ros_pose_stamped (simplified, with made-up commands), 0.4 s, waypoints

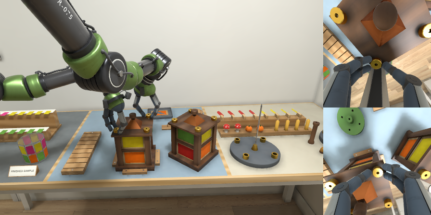R 586 -15 194, 3 -5 -100, 47 -88 6, 25, tips 0 -21 145, 12 20 146, -12 21 147. L 422 -3 194, -1 6 -100, -4 -100 -6, 24, tips 0 20 145, 12 -20 146, -12 -21 146. Base. Camera -33 -633 624, 69 60 -42, 64 -77 -4
right_pose: {position: {x: 0.5865, y: -0.0153, z: 0.1944}, orientation: {x: 0.969, y: 0.244, z: 0.008, w: 0.028}}
right_gripper: {position: 0.0248}
right_thumb: {thumb_x: 0.0000, thumb_y: -0.0211, thumb_z: 0.1445}
right_index: {index_x: 0.0115, index_y: 0.0204, index_z: 0.1463}
right_middle: {middle_x: -0.0115, middle_y: 0.0213, middle_z: 0.1466}
left_pose: {position: {x: 0.4217, y: -0.0033, z: 0.1937}, orientation: {x: -0.999, y: 0.019, z: 0.004, w: 0.029}}
left_gripper: {position: 0.0238}
left_thumb: {thumb_x: 0.0000, thumb_y: 0.0205, thumb_z: 0.1447}
left_index: {index_x: 0.0115, index_y: -0.0202, index_z: 0.1462}
left_middle: {middle_x: -0.0115, middle_y: -0.0207, middle_z: 0.1465}
base: {forward: 0.0000, left: 0.0000, turn_left: 0.000}

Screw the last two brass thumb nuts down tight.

right_pose: {position: {x: 0.5849, y: -0.0164, z: 0.1937}, orientation: {x: 0.800, y: 0.599, z: 0.013, w: 0.021}}
right_gripper: {position: 0.0277}
right_thumb: {thumb_x: 0.0000, thumb_y: -0.0229, thumb_z: 0.1454}
right_index: {index_x: 0.0115, index_y: 0.0216, index_z: 0.1462}
right_middle: {middle_x: -0.0115, middle_y: 0.0215, middle_z: 0.1465}
left_pose: {position: {x: 0.4247, y: -0.0028, z: 0.1930}, orientation: {x: -0.930, y: -0.367, z: 0.010, w: 0.025}}
left_gripper: {position: 0.0268}
left_thumb: {thumb_x: 0.0000, thumb_y: 0.0220, thumb_z: 0.1447}
left_index: {index_x: 0.0115, index_y: -0.0212, index_z: 0.1461}
left_middle: {middle_x: -0.0115, middle_y: -0.0209, middle_z: 0.1464}
base: {forward: 0.0001, left: -0.0001, turn_left: 0.000}
